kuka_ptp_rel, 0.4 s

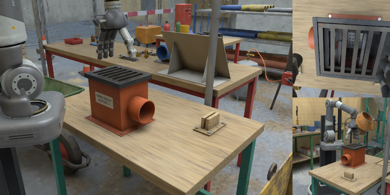R joints -20 -6 14 115 -27 83 -114, 387 203 311, 6 -6 -100, -58 81 -8, 148, tips 0 -86 177, 30 85 179, 0 85 179, -30 85 179. Torso joints 644. Base. Camera 298 -865 545, 17 91 -37, 98 -19 -1

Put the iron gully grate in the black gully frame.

PTP_REL {A1 0.87, A2 -5.63, A3 -3.07, A4 -1.44, A5 1.20, A6 9.47, A7 -9.08}
GRIP(149.2)
SET_thumb({thumb_x 0.0, thumb_y -0.7, thumb_z -1.0})
